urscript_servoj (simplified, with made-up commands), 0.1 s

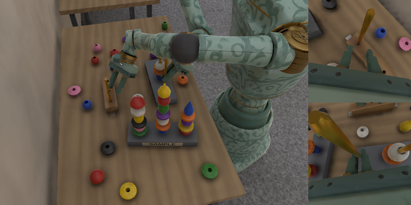R joints 124 -10 -120 113 78 -76 144, 449 93 127, 61 17 -77, 25 -97 -2, 9. L joints 107 0 -123 66 99 -94 148, 654 104 89, 44 47 -77, 72 -69 -1, 34. Torso joints 245. Base. Camera 530 777 826, -3 -62 -78, -100 6 0
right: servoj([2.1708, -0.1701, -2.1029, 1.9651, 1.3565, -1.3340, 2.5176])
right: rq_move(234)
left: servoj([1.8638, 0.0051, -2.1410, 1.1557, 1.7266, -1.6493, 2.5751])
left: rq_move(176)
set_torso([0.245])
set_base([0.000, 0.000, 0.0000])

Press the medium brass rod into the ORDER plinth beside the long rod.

right: rq_move(255)
left: servoj([1.8560, 0.0086, -2.1444, 1.1535, 1.7199, -1.6432, 2.5765])
set_base([0.000, 0.000, -0.0002])
